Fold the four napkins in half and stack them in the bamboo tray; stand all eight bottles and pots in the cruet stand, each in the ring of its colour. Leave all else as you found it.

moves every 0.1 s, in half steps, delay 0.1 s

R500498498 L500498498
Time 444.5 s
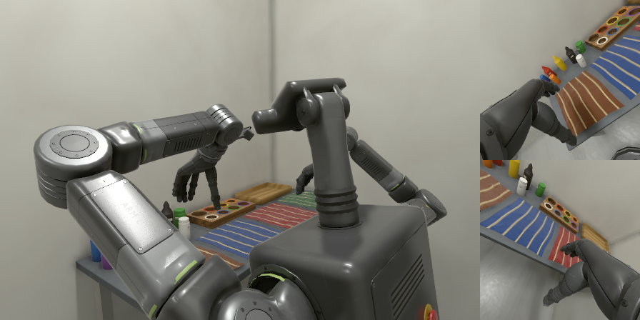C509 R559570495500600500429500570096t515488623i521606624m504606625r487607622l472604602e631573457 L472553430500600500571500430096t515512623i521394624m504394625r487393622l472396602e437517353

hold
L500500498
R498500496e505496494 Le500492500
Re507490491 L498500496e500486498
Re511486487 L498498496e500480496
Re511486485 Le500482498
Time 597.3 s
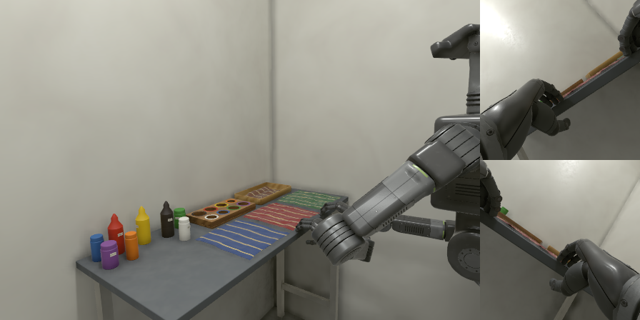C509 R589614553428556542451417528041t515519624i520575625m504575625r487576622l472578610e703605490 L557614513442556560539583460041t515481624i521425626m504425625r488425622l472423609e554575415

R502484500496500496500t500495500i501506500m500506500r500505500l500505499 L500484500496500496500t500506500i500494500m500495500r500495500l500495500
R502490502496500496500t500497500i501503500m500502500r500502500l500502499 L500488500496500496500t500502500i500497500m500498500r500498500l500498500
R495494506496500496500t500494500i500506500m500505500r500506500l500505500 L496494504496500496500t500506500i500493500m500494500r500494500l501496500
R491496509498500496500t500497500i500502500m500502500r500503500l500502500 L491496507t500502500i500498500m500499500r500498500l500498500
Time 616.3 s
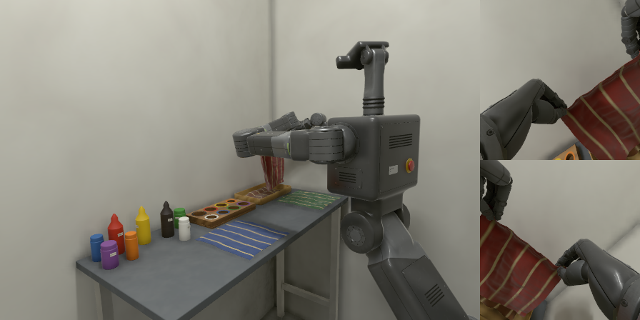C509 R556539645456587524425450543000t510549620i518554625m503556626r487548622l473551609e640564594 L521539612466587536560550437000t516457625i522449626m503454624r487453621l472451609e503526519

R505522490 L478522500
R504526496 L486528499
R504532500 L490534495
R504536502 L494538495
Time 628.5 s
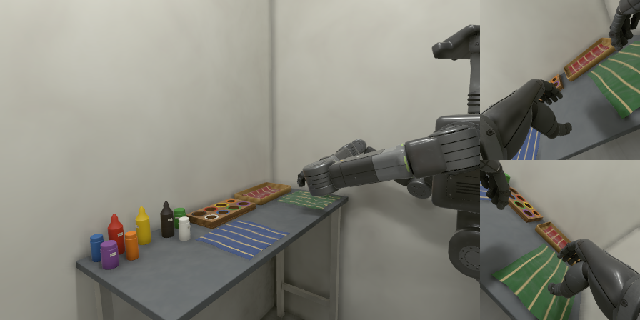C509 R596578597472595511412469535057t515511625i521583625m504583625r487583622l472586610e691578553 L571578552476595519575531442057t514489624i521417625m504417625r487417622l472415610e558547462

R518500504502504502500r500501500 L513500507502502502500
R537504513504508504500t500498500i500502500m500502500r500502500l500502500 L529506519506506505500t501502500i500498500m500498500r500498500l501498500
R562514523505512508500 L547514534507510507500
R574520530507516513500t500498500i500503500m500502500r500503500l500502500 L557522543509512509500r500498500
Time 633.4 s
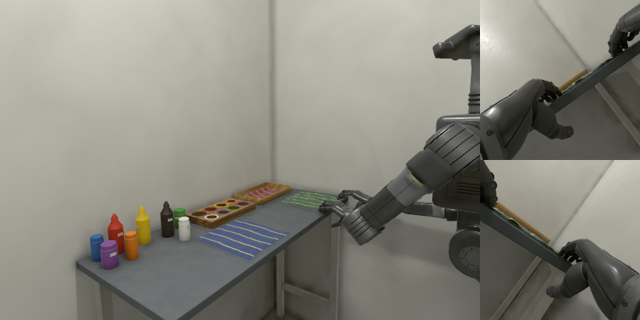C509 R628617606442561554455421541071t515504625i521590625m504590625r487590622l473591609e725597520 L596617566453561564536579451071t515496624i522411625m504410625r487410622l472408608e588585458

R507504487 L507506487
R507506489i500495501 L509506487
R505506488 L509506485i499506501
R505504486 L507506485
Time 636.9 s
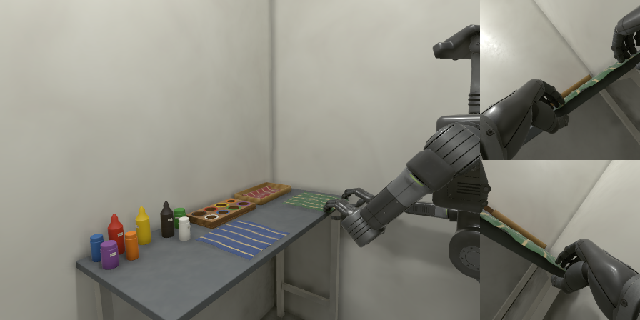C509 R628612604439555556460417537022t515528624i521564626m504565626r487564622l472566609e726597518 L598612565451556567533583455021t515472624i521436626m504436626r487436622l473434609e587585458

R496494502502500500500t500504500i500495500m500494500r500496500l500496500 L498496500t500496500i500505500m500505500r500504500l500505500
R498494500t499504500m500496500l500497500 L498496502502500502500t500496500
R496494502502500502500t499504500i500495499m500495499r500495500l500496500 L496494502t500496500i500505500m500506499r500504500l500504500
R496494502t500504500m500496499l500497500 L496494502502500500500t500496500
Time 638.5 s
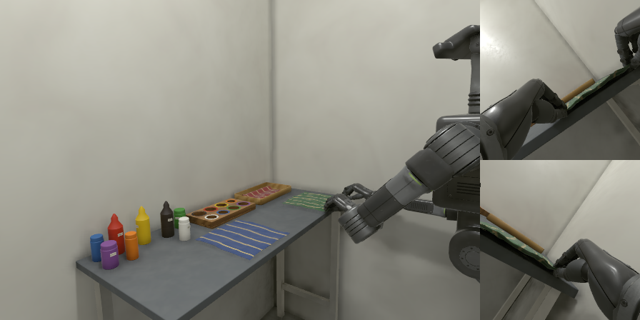C509 R627605605438555556460416537000t514540626i522550626m504551625r487547621l472549609e724597518 L597605567451555567533584456000t515459625i521451625m505451626r488456620l473452610e585583459

R498480502t502516495i498491496 L498480502498500500500t505464481
R498486500t502517494i498490496m500496498 L498486500
R498490500t502519494i498489496m500495498 L498490498
Rt503519493i499488495m501494497
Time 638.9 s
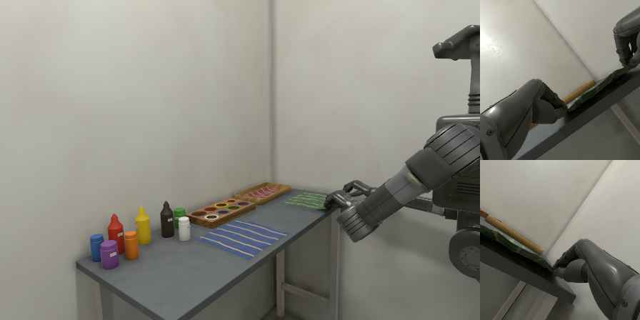C509 R626602606439556556459417538000t514541626i521551626m504550626r487547621l472549609e723598518 L596602567451556567533583455000t514458625i522451625m504451626r488457620l473452610e584582459

Rt503521493
Rt503522492i499488495m501494497
Rt503524491i498488495m500493497
Rt503525491
Rt503526490i497488495
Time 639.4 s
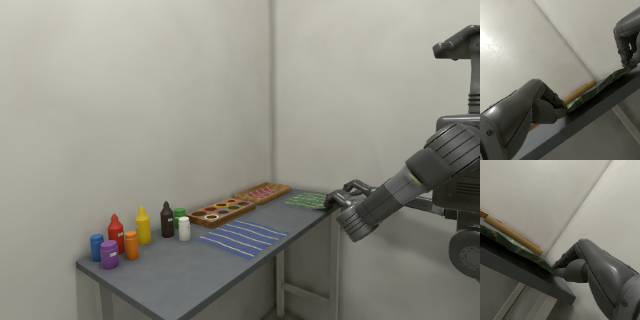C509 R626602606439556556459417538000t514541626i523548625m503549626r487547621l472549609e723598518 L596602567451556567533583455000t514458625i522451625m504451626r488457620l473452610e584582459

Rt503528489m501493496
R500500500t503529489i496487494m501492496
Rt504529488
Rt504530487i495487494
Rt504531487i495486494m502492496
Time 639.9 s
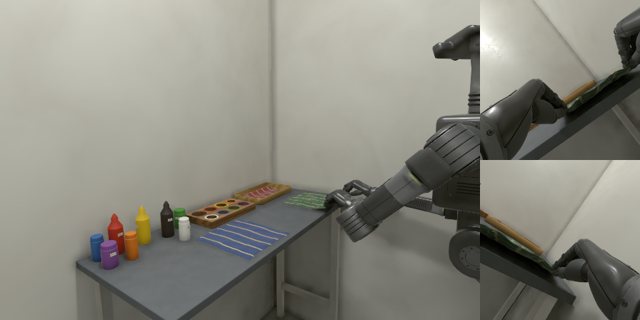C509 R626602606439556556459417538000t513542626i522548625m503549626r487547621l472549609e723597518 L596602567451556567533583455000t514458625i522451625m504451626r488457620l473452610e584582459

Rt504532486
Rt505533485i497484492m502491495
Rt506534485i498483492
Rt506534484m500488494
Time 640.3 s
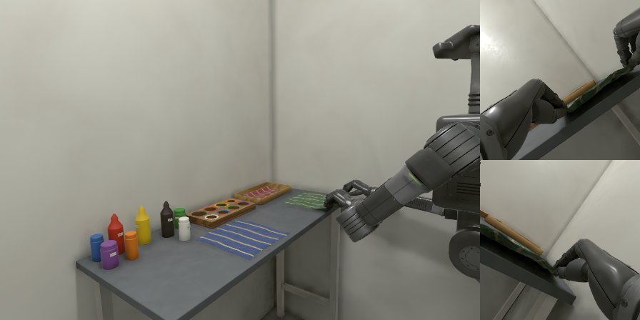C509 R626602606439556556459417538000t514544625i522550625m506551627r487547621l472549609e723597518 L596602567451556567533583455000t514458625i522451625m504451626r488457620l473452610e584582459

Rt505535483i497481491
Rt505536482m499487493
Rt506537482i497480490
Rt506538481i497479490
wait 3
R496484502498500498500 L494486499498500498500
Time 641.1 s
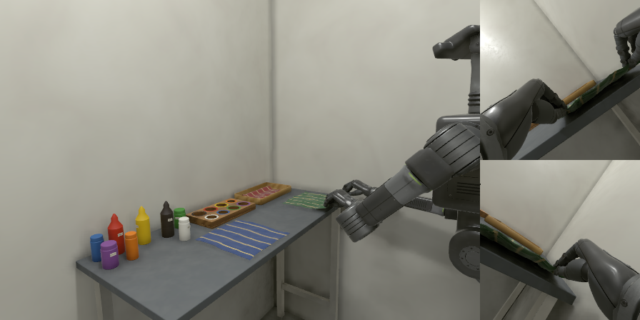C509 R626602606439556556459417538000t515543625i522550625m508552627r487547621l472549609e723598518 L596602567451556567533583455000t514458625i522451625m504451626r488457620l473452610e584582459

R492470503496500496500 L490470501496500496500
R484448505495500494500 L482450504492500495500
R479438506493500491500 L476440504491500493500e469472505
R475430506493500491500 L472432504491500493500e465468509
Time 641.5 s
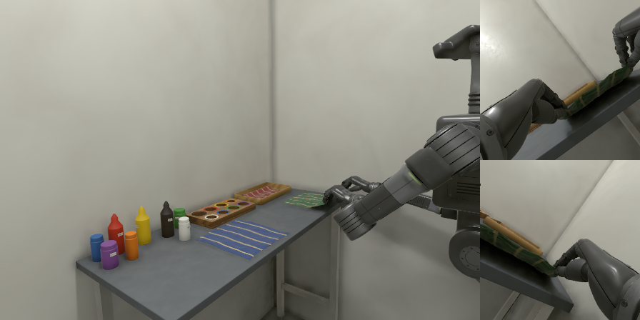C509 R623593607441561554455421541000t514544625i522549625m508553628r487547621l472549609e718599518 L593593568453561564536579451000t514458625i522451625m504451626r488457620l473452610e580579459

R475430506493500489500 L474430502491500493500e467468509
R476430504493502491500e438504517 L472430502489500493500e471470508
R476426504491502491500e438498523 L472428502489500493500e473466508
R476428502491500491500t506537481e441492531 L470428499489500493500e473466510
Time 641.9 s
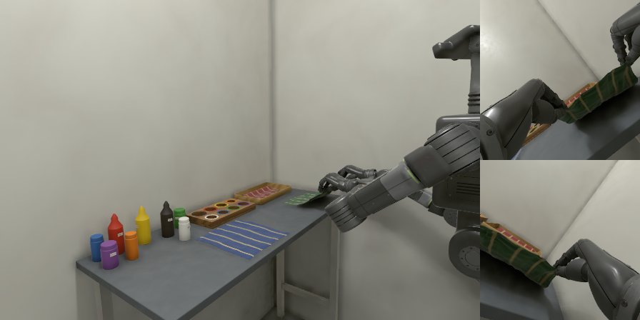C509 R619580608445567550451426546000t513544625i522549625m509553628r487547621l472549609e707599521 L589580569457567560539574446000t514458625i522451625m504451626r488457620l473452610e574573461

R474428500493500489500 L470430497491498493500e473466510
R474428498493500489500 L468428495491498493500e473464510
R474428496493500491500 L468428495491500493500e473462508
R472428494491500491500 L466428493491500493500e473460508
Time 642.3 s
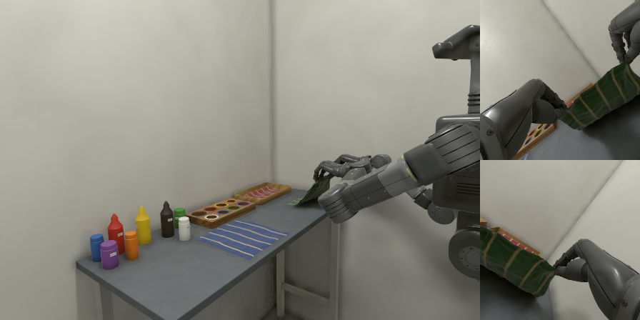C509 R614569607449572547447431549000t513544625i522549625m509554628r487547621l472549609e697597529 L584569569459572556543569442000t514457625i522451625m504451626r488457620l473452610e569566463

R471430491491500491500 L465430491491500493500e475458508
R471428491493500491500 L465430489489500493500
R471430491493500491500 L465428489489500493500
R469432489493500491500 L465432487491498493500
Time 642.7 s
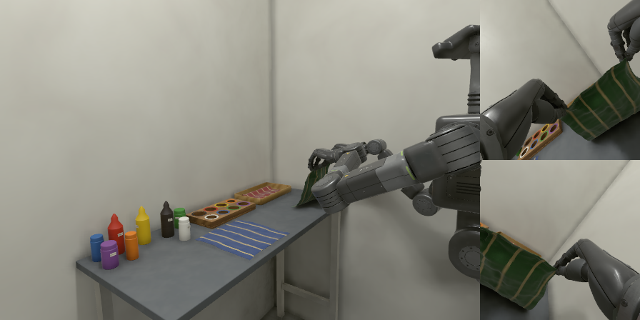C509 R608557606453578542443437553000t509547624i521546624m510555629r487547621l472549609e686590538 L578557568463578551546563437000t514457625i522451625m504451626r488457620l473452610e565559464

R467434491493500489500 L463436485491498493500
R463438491493498489500 L464440481491496493500
R459442492493494491500 L466442481491492493500e483458507
R454446494495488494500 L466446479492488495500e487458509
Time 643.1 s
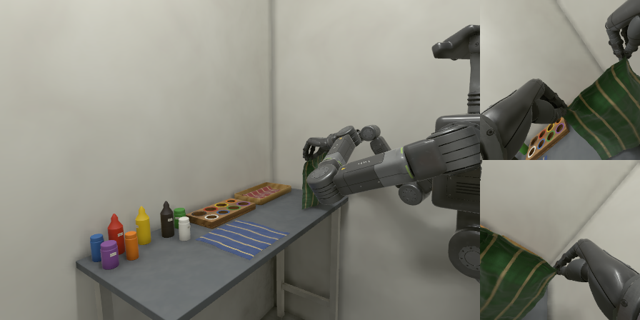C509 R601546604458583537438444555000t509547624i521546624m510556629r487547621l472549609e676581546 L572546565466583545550556434000t515457625i522450626m504454625r488457620l473452610e562552465

R452448494495486494500 L466446477492484495500
R454456496495486494500 L468454477492484495500
R456462494497488494500 L472460479494486495500
R464470497498490496500 L479472482494490495500
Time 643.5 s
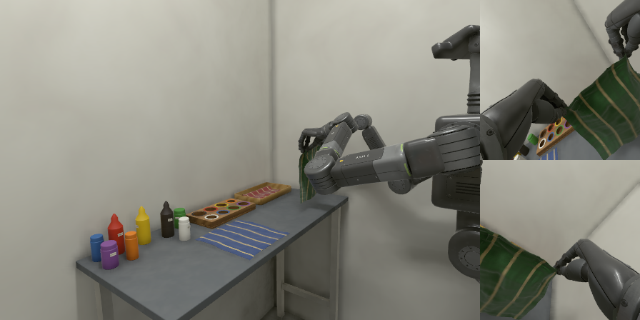C509 R591537603459586530431449550000t508547624i521546624m510556629r487547621l472549609e668571551 L566537561465586538559551437000t515457625i522449626m504455624r488457620l473452610e561545467

R474478496498492496500 L483478485496492498500
R486486497 L491488489
hold
Li496521490
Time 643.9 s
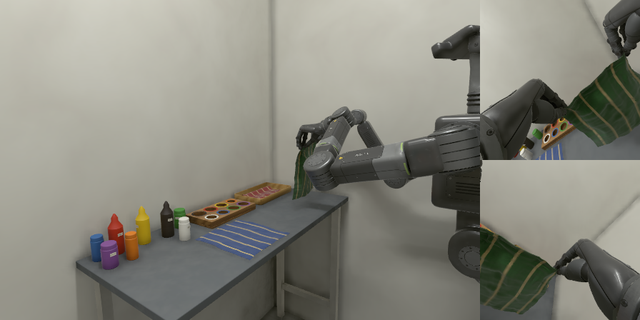C509 R589535602459587528428450549000t508547624i521546624m510556629r487547621l472549609e665567552 L565535560465587536561550438000t515457624i522449626m504455624r488457620l473452610e560543467

hold
hold
hold
hold
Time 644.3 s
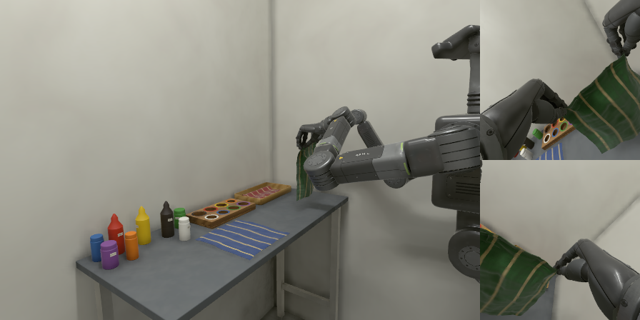C509 R589535602459587528428450549000t508547624i521546624m510556629r487547621l472549609e665567552 L565535560465587536561550438000t516457624i523449626m504455624r488457620l473452610e560543467

B505502498
B514504495
B526508492
B535510490
